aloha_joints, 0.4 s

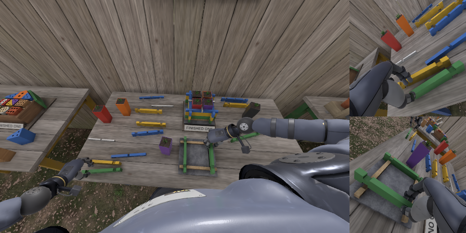R joints 19 82 -64 119 97 -29 -56, 304 -279 71, -4 2 -100, 33 94 0, 9, tips 16 34 124, 23 58 125, 6 58 125, -10 43 56, -22 42 51. L joints 1 89 -58 122 -21 -26 99, 350 365 69, 10 -2 -99, -97 21 -10, 22, tips 15 -28 124, 24 -65 125, 7 -65 126, -10 -40 66, -21 -39 59. Torso joints 799. Base. Camera 120 -19 700, 56 -15 -82, -26 -97 0
[0.017, 1.558, -1.006, 2.125, -0.368, -0.447, 1.720, 0.23, 0.015, -0.028, 0.124, 0.024, -0.065, 0.125, 0.007, -0.065, 0.126, -0.010, -0.040, 0.066, -0.021, -0.039, 0.059, 0.338, 1.439, -1.120, 2.074, 1.689, -0.505, -0.974, 0.09, 0.016, 0.034, 0.124, 0.023, 0.058, 0.125, 0.006, 0.058, 0.125, -0.010, 0.043, 0.056, -0.022, 0.042, 0.051, 0.799, 0.000, 0.000, 0.000]

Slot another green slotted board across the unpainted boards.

[0.011, 1.520, -1.012, 2.094, -0.384, -0.453, 1.722, 0.23, 0.015, -0.028, 0.124, 0.024, -0.065, 0.125, 0.007, -0.065, 0.126, -0.010, -0.040, 0.065, -0.021, -0.039, 0.059, 0.339, 1.438, -1.119, 2.073, 1.685, -0.505, -0.971, 0.00, 0.017, 0.050, 0.119, 0.022, 0.049, 0.122, 0.005, 0.050, 0.122, -0.010, 0.043, 0.056, -0.021, 0.042, 0.051, 0.799, 0.000, 0.000, 0.000]
